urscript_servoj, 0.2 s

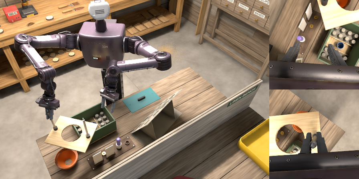R joints 122 48 -122 106 -66 -5 -24, 568 -246 1087, 42 -7 -91, -16 -99 0, 12. L joints 107 41 -102 128 -71 -15 -34, 451 85 1069, 42 -15 -89, -48 -87 -8, 67. Torso joints 798. Base. Camera 1351 366 2231, -68 -8 -73, -11 99 -1
servoj([2.1253, 0.8290, -2.1240, 1.8579, -1.1597, -0.0887, -0.4233]) # right
rq_move(228) # right
servoj([1.8739, 0.7238, -1.7736, 2.2397, -1.2467, -0.2554, -0.6010]) # left
rq_move(101) # left
set_torso([0.798])
set_base([0.000, 0.000, 0.0000])

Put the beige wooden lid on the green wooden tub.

servoj([2.1294, 0.9128, -2.1326, 2.0132, -1.0673, -0.1047, -0.6095]) # right
rq_move(254) # right
servoj([2.0063, 0.8453, -1.7953, 2.3038, -1.2777, -0.1792, -0.5795]) # left
rq_move(108) # left
